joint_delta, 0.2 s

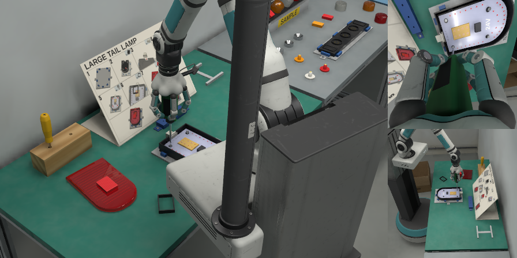R joints 2 29 117 -1 33 -131, 530 -14 172, 2 -1 -100, -64 77 -2, 39, tips 0 -29 146, 27 -8 146, 13 23 145, -15 22 145, -24 -8 146. Torso joints 780. Base. Camera -606 655 1140, 65 -44 -62, -55 -84 2

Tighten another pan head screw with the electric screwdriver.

R507470527499504509485t500524488i469511481m500471486r508474485l529509481
